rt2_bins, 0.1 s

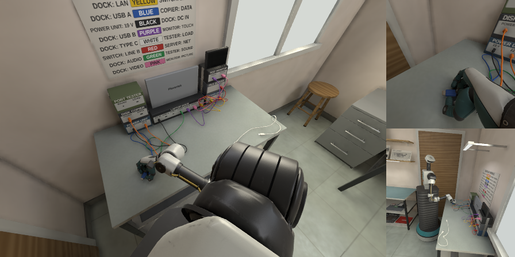R 399 -193 802, 4 54 -84, 100 -8 0, 14, tips 17 27 106, 17 68 107, 6 44 74, -10 40 66, -22 39 59. Base. Head -56 48. Camera 39 -68 1496, 36 -55 -75, -83 -56 1

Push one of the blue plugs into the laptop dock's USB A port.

0 128 128 127 128 128 128 218 128 128 128 128 128 128 128 128 128 128 128 128 128 128 128 128 128 128 128 128
